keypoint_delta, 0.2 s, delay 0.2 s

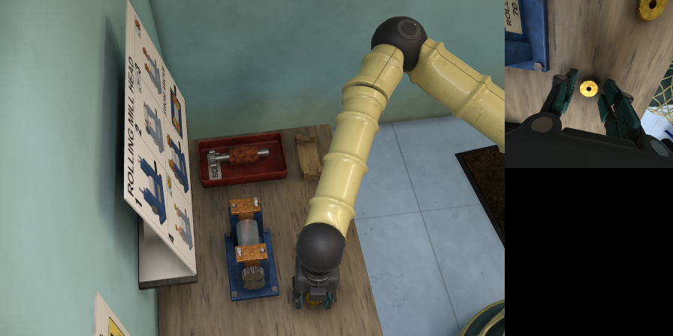R 86 1116 413, 0 100 0, 100 0 -2, 47. Camera 1143, -3 84 55, 100 4 0

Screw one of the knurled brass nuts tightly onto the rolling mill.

R501504500499499500499499500
